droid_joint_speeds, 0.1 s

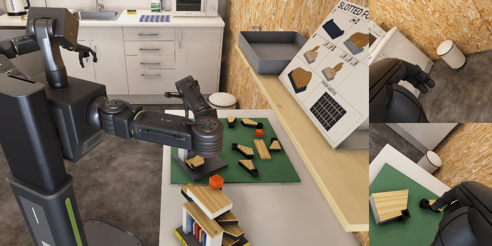R joints 93 91 -86 134 72 -63 35, 424 -306 934, 3 -2 -100, 97 23 3, 51, tips 12 -4 105, 12 83 106, 5 37 62, -9 34 55, -18 34 49. L joints 134 76 -121 112 87 -55 24, 523 320 1020, 14 -4 -99, -96 25 -14, 60, tips 13 -3 105, 20 -75 105, 5 -76 105, -9 -33 56, -18 -32 50. Torso joints 618. Base. Camera -560 -761 1561, 76 37 -53, 44 -90 1

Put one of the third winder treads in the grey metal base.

[0.07, -0.01, 0.05, -0.01, 0.10, -0.09, -0.03, 0.38, 0.000, 0.000, 0.000, 0.000, 0.000, 0.000, 0.000, 0.000, 0.000, 0.000, 0.000, 0.000, 0.000, 0.000, 0.000, 0.08, -0.03, 0.02, -0.04, 0.08, -0.08, -0.03, 0.25, 0.000, 0.000, 0.000, 0.000, 0.000, 0.000, 0.000, 0.000, 0.000, 0.000, 0.000, 0.000, 0.000, 0.000, 0.000, -0.070, 0.000, 0.000, 0.00]
